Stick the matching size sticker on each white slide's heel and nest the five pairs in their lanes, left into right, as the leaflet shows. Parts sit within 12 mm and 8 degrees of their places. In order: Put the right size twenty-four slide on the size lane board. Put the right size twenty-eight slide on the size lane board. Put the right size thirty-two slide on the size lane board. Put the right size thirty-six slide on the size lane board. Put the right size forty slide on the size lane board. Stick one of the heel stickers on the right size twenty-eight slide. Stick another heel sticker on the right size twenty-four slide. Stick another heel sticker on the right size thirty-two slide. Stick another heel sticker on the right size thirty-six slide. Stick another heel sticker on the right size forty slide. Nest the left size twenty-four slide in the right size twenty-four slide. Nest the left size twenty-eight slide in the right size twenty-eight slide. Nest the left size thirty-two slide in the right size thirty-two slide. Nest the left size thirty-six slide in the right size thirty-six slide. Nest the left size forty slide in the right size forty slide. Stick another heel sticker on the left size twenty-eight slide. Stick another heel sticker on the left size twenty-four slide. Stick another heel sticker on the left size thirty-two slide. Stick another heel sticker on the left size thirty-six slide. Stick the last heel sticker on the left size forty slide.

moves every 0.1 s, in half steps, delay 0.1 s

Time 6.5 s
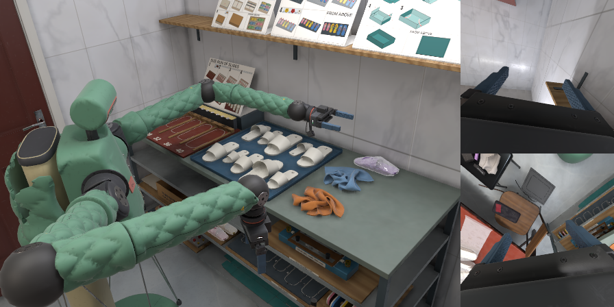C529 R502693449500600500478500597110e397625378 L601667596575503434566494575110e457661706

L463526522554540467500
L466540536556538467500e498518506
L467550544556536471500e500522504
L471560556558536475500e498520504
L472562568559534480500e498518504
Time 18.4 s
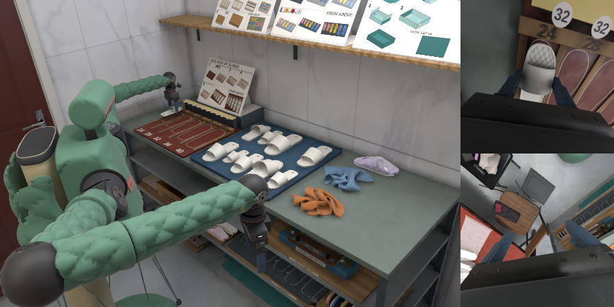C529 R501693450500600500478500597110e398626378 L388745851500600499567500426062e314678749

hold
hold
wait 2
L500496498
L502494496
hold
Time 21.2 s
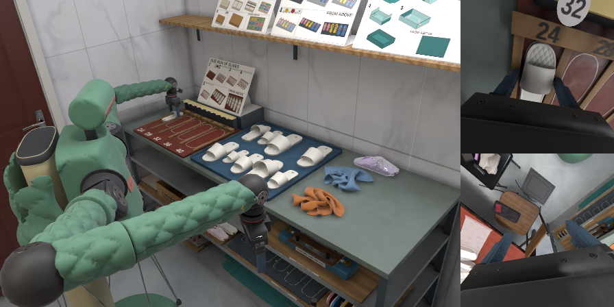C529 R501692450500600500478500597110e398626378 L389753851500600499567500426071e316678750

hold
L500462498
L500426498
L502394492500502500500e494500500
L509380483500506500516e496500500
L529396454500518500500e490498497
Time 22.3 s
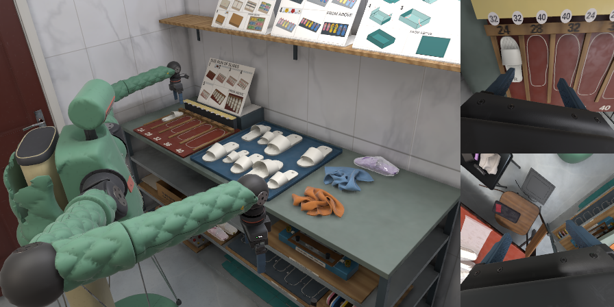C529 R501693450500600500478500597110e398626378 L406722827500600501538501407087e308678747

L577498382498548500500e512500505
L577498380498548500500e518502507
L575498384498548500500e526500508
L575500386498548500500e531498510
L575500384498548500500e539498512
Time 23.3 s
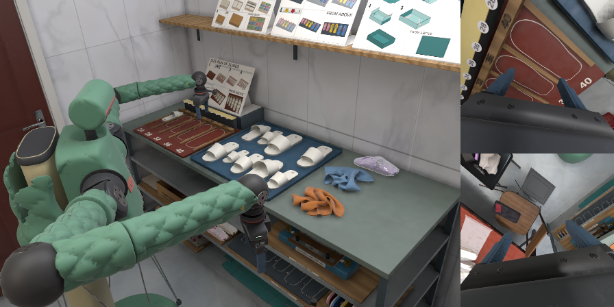C529 R501693450500600500478500597110e398626378 L448723765500600500450500413087e325678752

L575496388498548500500
L575496386500548498500
L575498384500548498500e594498508
Re510500501 L573498386498546500500e600492506
L575496386498546500500
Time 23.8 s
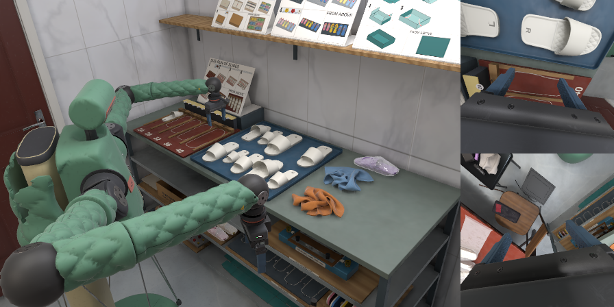C529 R501692450500600500478500597110e398625378 L470723735500600500417500444087e348677755

L575496386500546500500
L573498388500546500500
L575496386498548498500e617496487
L573496390498546498500e619496481
L573496388500546500500e624498475
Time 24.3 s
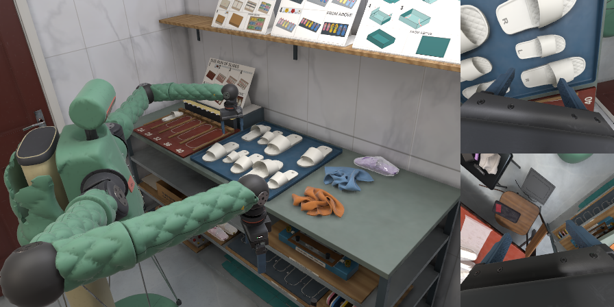C529 R502693450500600500477500597110e398625378 L491722704500600500401500486087e378676753

L573498388500548500500e626498467
L575498386498548498500e625494461
L573498390498546498500
L573496392500546500500
L573498388500548500500
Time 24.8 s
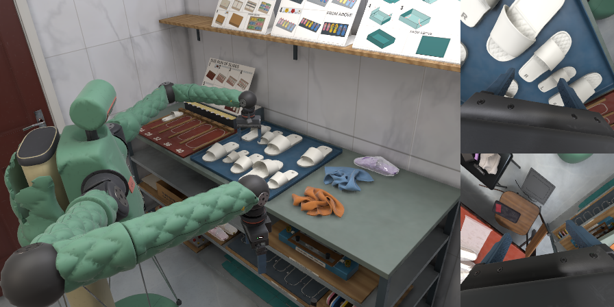C529 R502693449500600500478500597110e398626378 L510722677500600500403500526087e404675746

L573498390500546498500
L573496392498546498500e614500429
Re514502501 L571502392498546500500e609498424
L562528406500540498500
L551556423500534498500
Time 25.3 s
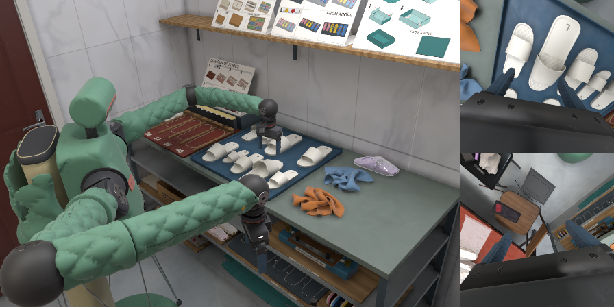C529 R502693449500600500478500597110e397624378 L531722646499600500424500565087e435674728

L531558456498520498500
L509560485500508498500
L498536502
hold
hold
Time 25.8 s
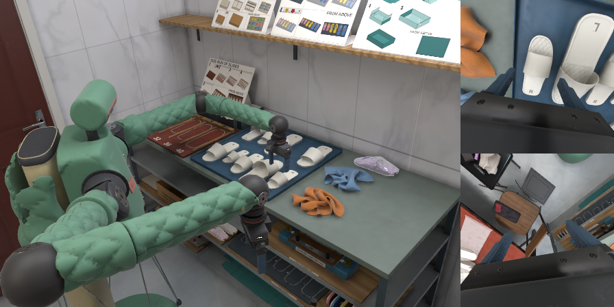C529 R501693450500600500478500597110e397625378 L539737635500600500437500577087e445681720

hold
hold
hold
L498498504
L496500506
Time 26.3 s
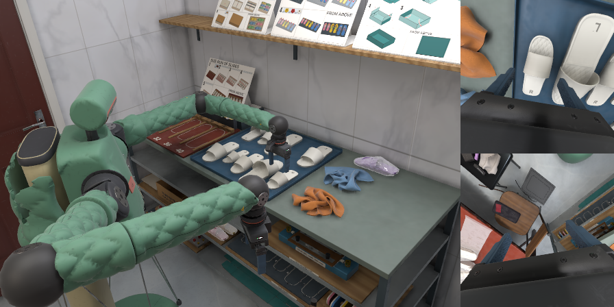C529 R502693449500600500478500597110e397625378 L539737635500600500437500577087e445681720

L496500506
hold
hold
L498524502
L496548502
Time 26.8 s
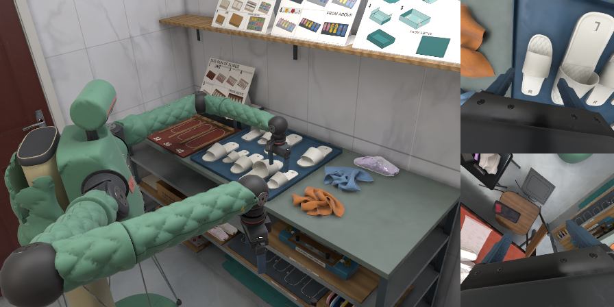C529 R502693449500600500478500597110e397625378 L539738635500600500436500577087e445682720

L496556502
L498550502498500500500
L496548502
L496536502
L496522502
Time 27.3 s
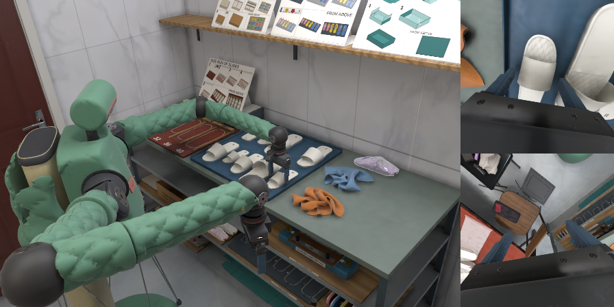C529 R502693449500600500478500597110e397625378 L538753636500600500436500577087e444689720

hold
hold
L498496502500500500494
hold
hold
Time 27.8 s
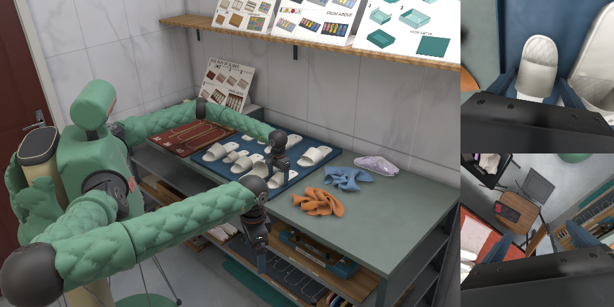C529 R502693449500600500478500597110e397625378 L538755636500600500436500577083e444690720

L498496500500500500494
hold
L498498502500500500494
L498498502e508496492
L498498502500500500494
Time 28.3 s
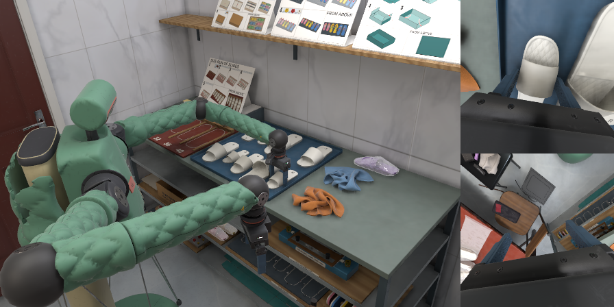C529 R502693449500600500478500597110e397625378 L538755636500600500437500577073e444690720

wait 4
L498498500
hold
L498498500
hold
hold
L498464500
L498426502
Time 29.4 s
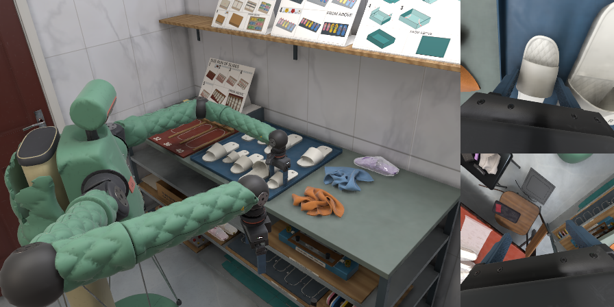C529 R502693449500600500478500597110e397625378 L538752635499600500437500577073e445688720

L496392506
L489376513500494500500
L469386542500480500500
L447414575500466500500
L432454600500456500500e420484561
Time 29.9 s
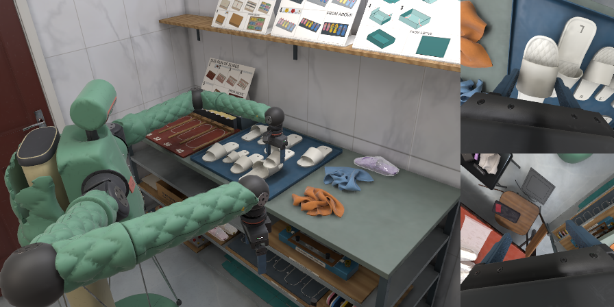C529 R502693449500600500477500597110e397625378 L534726642500600500429500570073e441677724

L423482614500450500500e402492568
L421498613500448502500e398500564
L421500615500446502500e396508558
L421496613500446502500e395506552
L419500613500448502500e389504547
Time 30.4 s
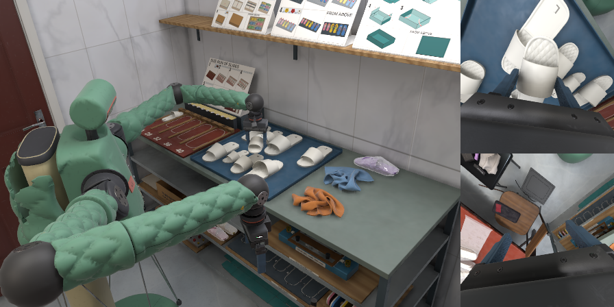C529 R501693449500600500478500597110e397625378 L511723675500600500403500524073e406675745

L419498615500448500500e389502539
L421498613500448500500e390502533
L421498617500446500500
L421498617500448500500
L419500617502448502500
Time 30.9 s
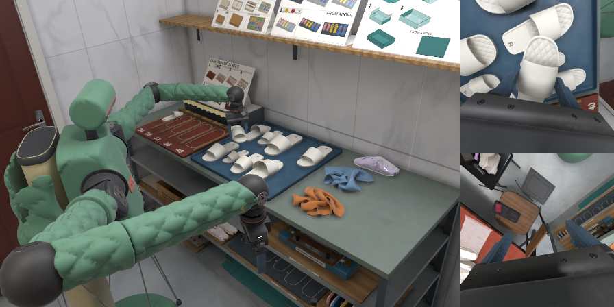C529 R501693449500600500478500597110e397625378 L492722703501600499402500479073e379676753

L421498613502448502500
L423498612500448500500
L421498613500446500500
L421496613500446500500
L421498613502448500500
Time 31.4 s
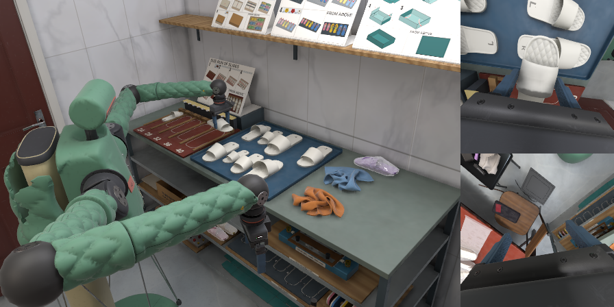C529 R501693450500600500478500597110e398625378 L468723737500600499428500430073e343677755

L421498613502448500500
L423496612500448502500
L421496613500448502500
L421498611502448500500
Re510502501 L419498613502446500500e447506487
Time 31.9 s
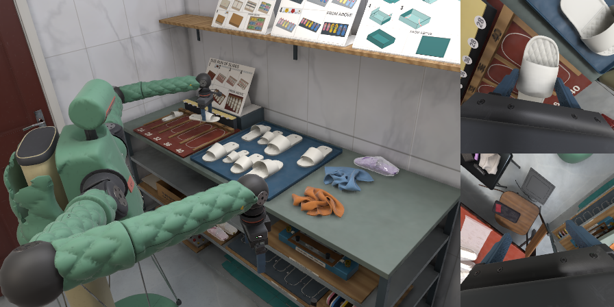C529 R501693450500600500478500597110e398625378 L446723769500600499471499404073e321677751

L421496611502448500500e457510489
L423496614502448500500
L421498611502446500500
L421496611502446500500
L423494610502448500500e486500497
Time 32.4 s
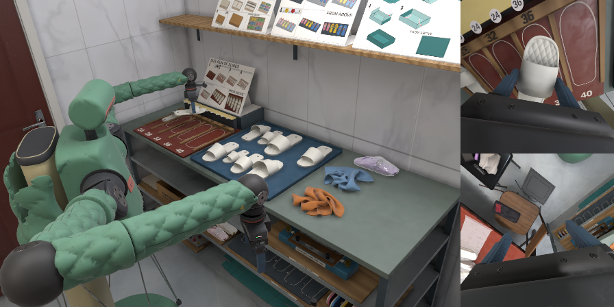C529 R501692450500600500478500597110e398625378 L425723800500600499521499402073e310678748

L421494613502448502500e494502500
L423500610502450502500e500502502
L430516600502452500500e504500502
L439536586502458500500e508500504
L461562556502474500500e510500505
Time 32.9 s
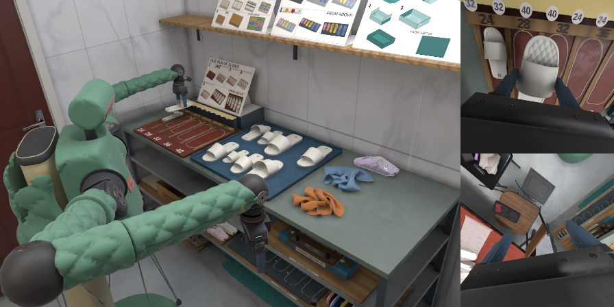C529 R501692450500600500478500597110e398625378 L406726826500600499560499420073e308678747

L480580527502488500500e510502505
L492578508502494500500e508502504
L496562500e508502504
L498532498e508500504
Le508500502
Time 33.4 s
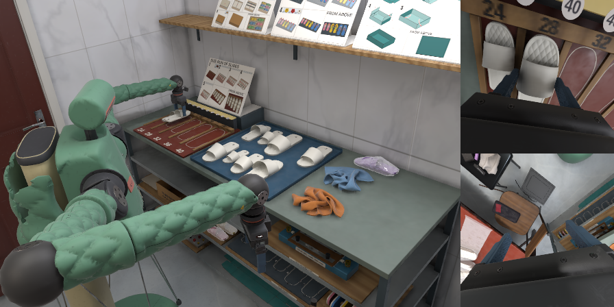C529 R501692450500600500478500597110e398626378 L402746833500600500568500426073e309678747

L500496496
hold
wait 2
L500494498
L500494496
L500494496
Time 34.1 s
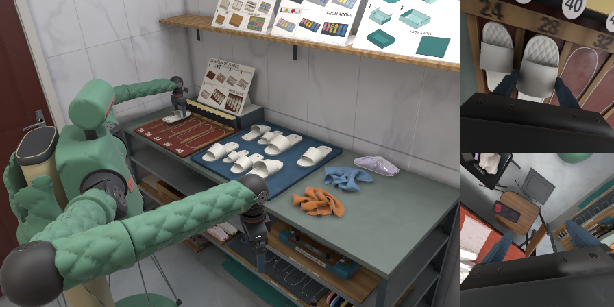C529 R501692450500600500478500597110e398625378 L402746832500600500568500426073e309678748

hold
hold
L498508498
L498522498
L498528500
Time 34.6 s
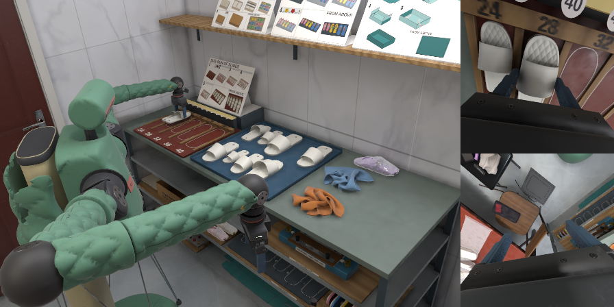C529 R501692450500600500478500597110e398625378 L402748832500600500568500426073e310678748

L496524500
L498512498
L498500498500502500510
L498496496500502500509
hold
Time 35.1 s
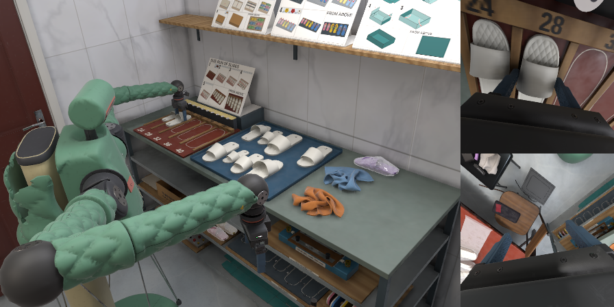C529 R501692450500600500478500597110e398625378 L402753832500600499567500426073e310678748

hold
hold
hold
L500464498
L500428498
L500398494500502500500e498504500
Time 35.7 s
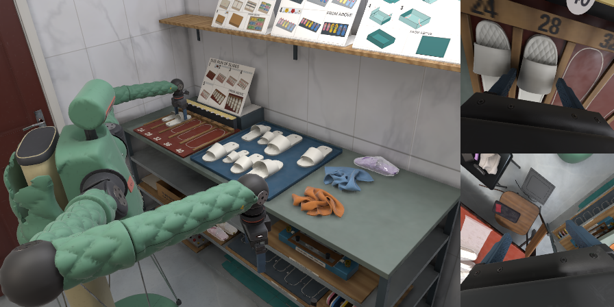C529 R501692450500600500478500597110e398625378 L402746832500600500567500426082e309678747

L505384484500506500513e500504502
L525394455500524500500e500500502
L545420425500542500500e500498500
L558456401500554500500e502500502
L567482388500562500500e504502502
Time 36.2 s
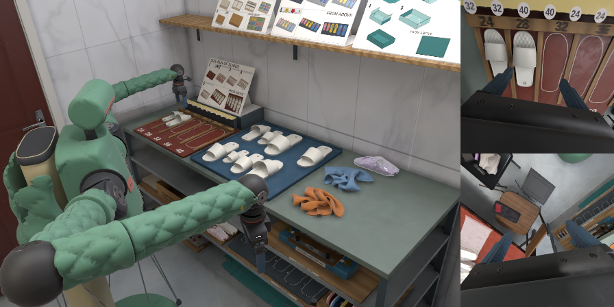C529 R501693450500600500478500597110e398625378 L409723821500600500549500413095e307678747

L567496386500564500500e510500505
L567498386498566500500e518500505
L567498384498564500500e523498509
L567500384498564500500e531500510
L569498382498566500500
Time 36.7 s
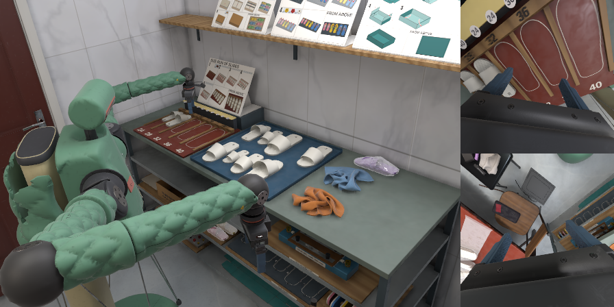C529 R501692450500600500478500597110e398625378 L430722787500600500484500401095e310678748

L565498386498564500500
L567498382498564500500
L567498384498564500500
L567498384500564500500
L567496386500564500500
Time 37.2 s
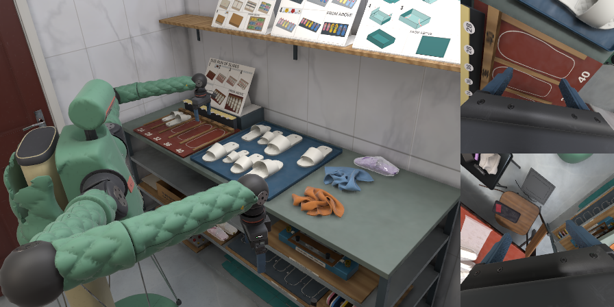C529 R501693450500600500478500597110e398625378 L449723756499600500430500428095e323677752

L567496386498564500500
L565498388498564500500
L565498386498564500500e589498511
Re510498501 L565496386498562498500e596492508
L567496384498564498500
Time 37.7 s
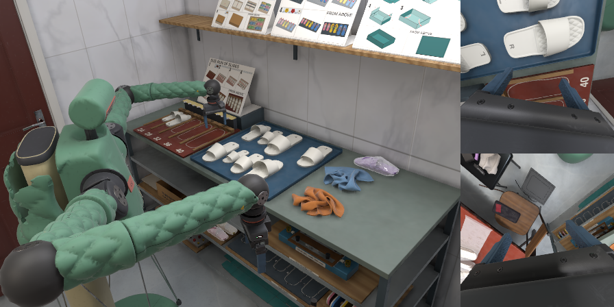C529 R502692450500600500478500597110e398625378 L466722729499600500403499476095e340677754

L565496388500564500500
L565498388500562500500
L567498386498564500500e619496489
L565498390498562500500e619492483
L565500388500564498500e624496477
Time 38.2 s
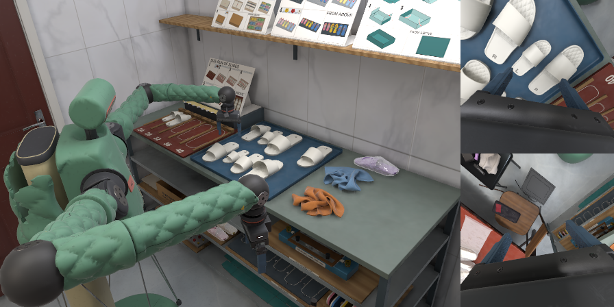C529 R502693450500600500478500597110e398625378 L487723695499600500409499542095e376676753

L558520399500556498500e612508475
L549542415498548500500e594512476
L527556450498530500500
L509554481500512498500
L498532498500502498500
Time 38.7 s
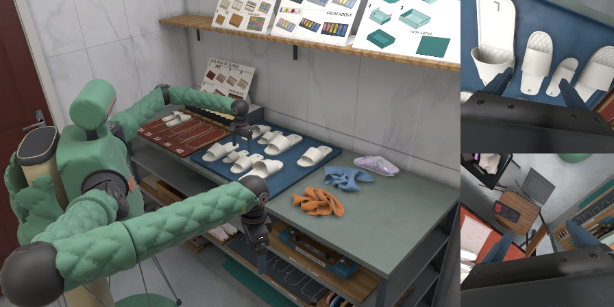C529 R502693449500600500477500597110e398625378 L498734676499600500430499571095e394679749

hold
hold
hold
L500498502
hold
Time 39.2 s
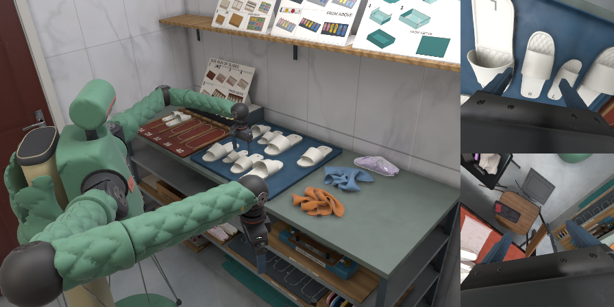C529 R502693449500600500478500597110e397625378 L498735676500600500430500571095e395679749

L498500504
L496500506
hold
hold
hold
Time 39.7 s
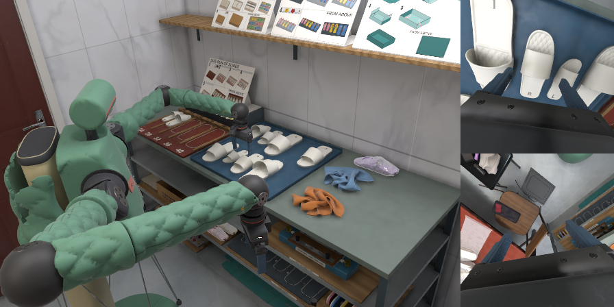C529 R501693449500600500478500597110e397625378 L498735677500600500430500571095e394680749

L498526502
L496554504
L496562504
L496558504
L496552502
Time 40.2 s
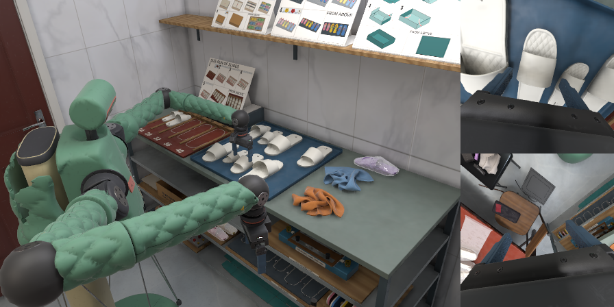C529 R502693449500600500478500597110e398625378 L498748677500600500430500571095e394684749

L496544502
L498524500
hold
hold
L498496502500502500492
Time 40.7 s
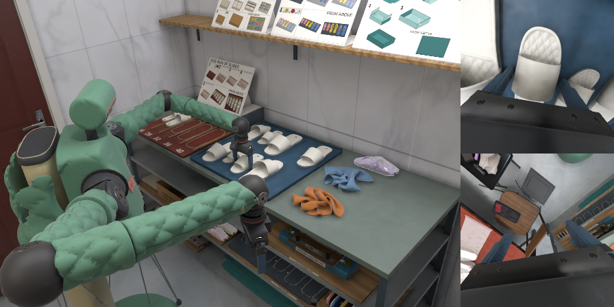C529 R502693449500600500478500597110e397625378 L497754677500600500430500571095e394687749

hold
L498498502500500500492
L498498500500500500492
hold
L498498500500500500492
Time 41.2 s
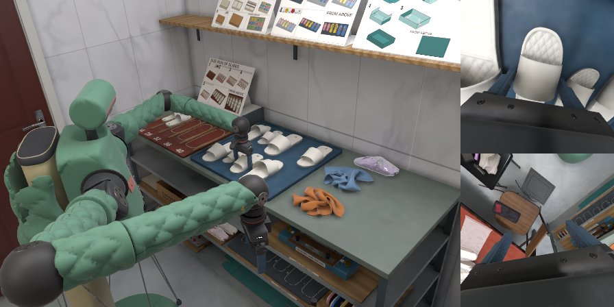C529 R502693449500600500478500597110e397625378 L497754677500600500430500572083e394687749

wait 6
L496498500
hold
hold
hold
L498466502e504484500
L498430502e504474500
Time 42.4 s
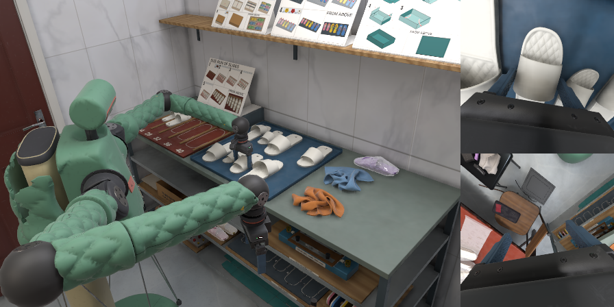C529 R502693449500600500478500597110e397625378 L497754677499600500430499572083e394685749

L498396502498498500500e500468502
L491382511500492500500e494466504
Re514506501 L476388541500474500500e467466510
L458416574500454502500e439476516
L442450599500438500500e411486521
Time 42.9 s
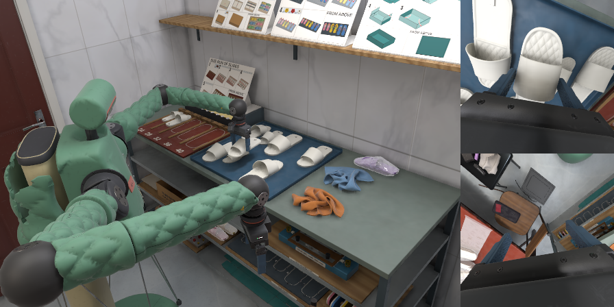C529 R502693449500600500477500597110e397625378 L494727683500600500421500561083e385676752

L433480612500428500500
L429496618500424500500
L431500618500424500500
L431500618500424502500
L433498614502424502500
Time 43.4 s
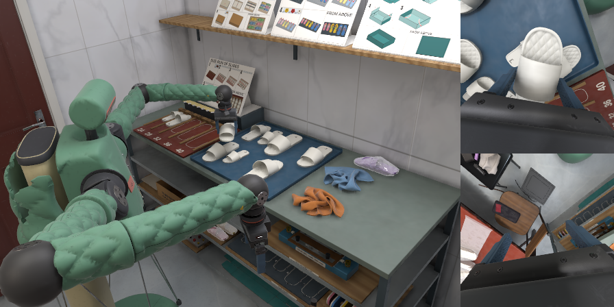C529 R501693450500600500478500597110e397625378 L478723710500600499400500504083e360677755

L433498614502424500500
L431498614502424500500
L431496614500426500500
L431496614500426500500
L431498614502424500500
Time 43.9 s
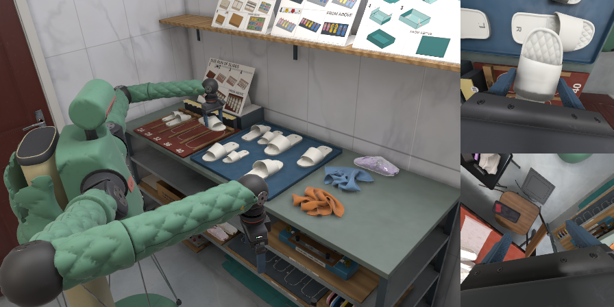C529 R501693450500600500478500597110e398625378 L457723745500600499428499431083e329677753

L433498610502426500500
Re510502501 L433496612502426500500e453506489
L433496612502426502500e461508490
L433496614502424500500e467504490
L431498614502424500500e470502492
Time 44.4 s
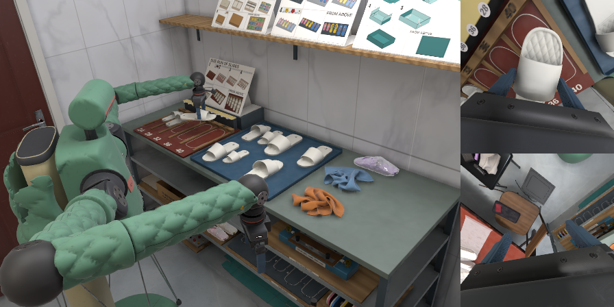C529 R501692450500600500478500597110e398625378 L438723776500600499491499400083e314678749

L431496612502424500500
L433500610502426502500
L440516601502434502500
L449538585502444500500
L467562556502462500500e498504500
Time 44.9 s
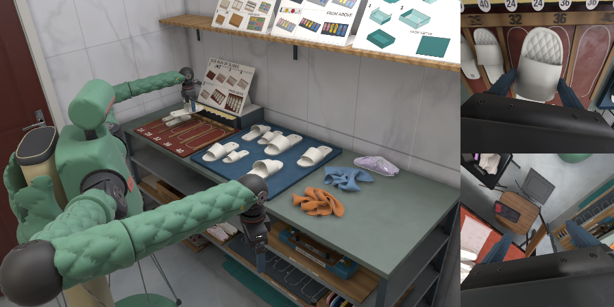C529 R501692450500600500478500597110e398625378 L422725804499600499552499414083e310678748

L482580527502480500500e504506502
L494574508e508502504
L498558500e508500504
L500530496e508500504
Le506502504
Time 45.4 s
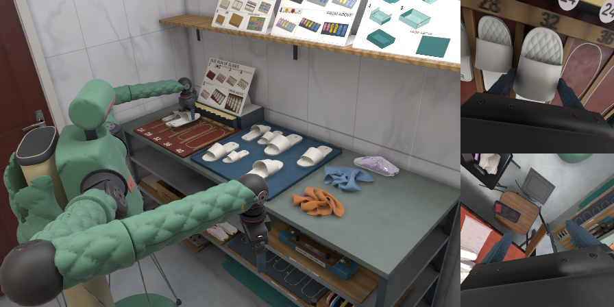C529 R501692450500600500478500597110e398625378 L417744813499600500567500426083e309678748

hold
L498496498
hold
hold
L500494496
hold
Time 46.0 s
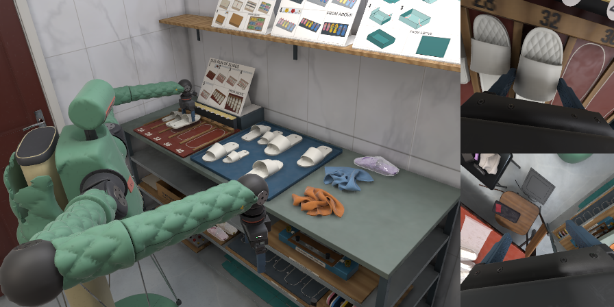C529 R501692450500600500478500597110e398625378 L417746812500600500567500426083e310678748

L500494496
hold
hold
hold
L496508498
L496522498
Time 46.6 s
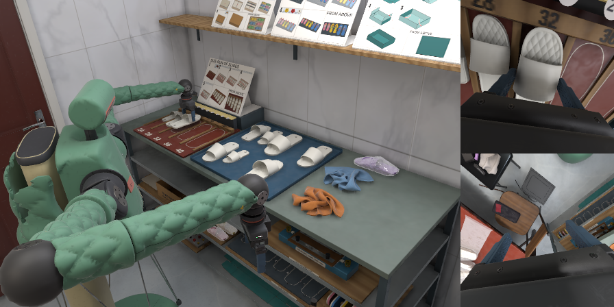C529 R501692450500600500478500597110e398625378 L417745812500600500567500426083e310678748

L496528498
L496526498
L496514498
L498500500500498500510
L500496500500498500509
